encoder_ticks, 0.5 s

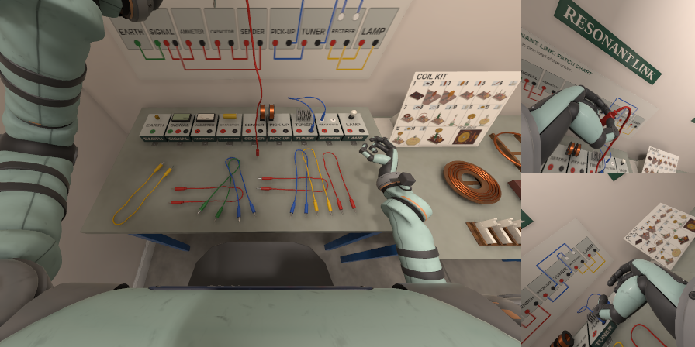R joints -15 23 5 130 16 -23 111, 431 -297 198, 77 64 -1, 64 -77 0, 11, tips 14 23 91, 14 57 91, 5 36 62. L joints 63 47 -16 127 71 -81 144, 476 57 507, 26 -95 -17, -97 -26 0, 0, tips 14 -30 90, 16 -46 91, 5 -38 53. Torso joints 286. Base. Head 0 55. Camera 105 0 578, 50 0 -86, 0 -100 0
1872,2314,2103,3533,2231,1783,3307,11,14,23,91,14,57,91,5,36,62,2769,2584,1870,3494,2860,1123,3684,0,14,-30,90,16,-46,91,5,-38,53,286,0,0,2048,2048,2675

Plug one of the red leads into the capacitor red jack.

1872,2314,2103,3532,2231,1783,3307,11,15,23,90,14,56,91,5,37,63,2769,2583,1870,3494,2860,1123,3684,0,18,-51,76,20,-26,76,5,-38,53,286,0,0,2048,2048,2674
